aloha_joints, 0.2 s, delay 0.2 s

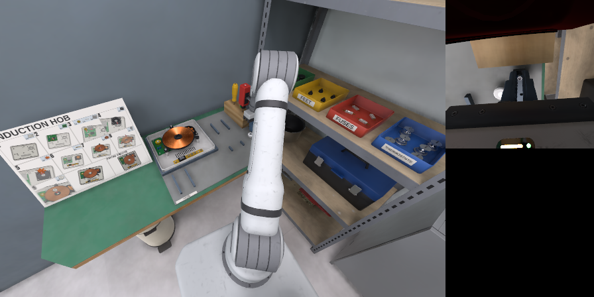R joints 32 42 89 0 50 -40, 567 -320 27, 0 0 -100, 13 -99 0, 8. Torso joints 419. Base. Camera -5 118 648, 60 -27 -75, -41 -91 0
[0.563, 0.730, 1.548, -0.002, 0.868, -0.695, 0.07, 0.419, 0.000, 0.000, 0.000]

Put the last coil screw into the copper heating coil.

[0.561, 0.694, 1.538, -0.002, 0.914, -0.694, 0.00, 0.419, 0.000, 0.000, 0.000]
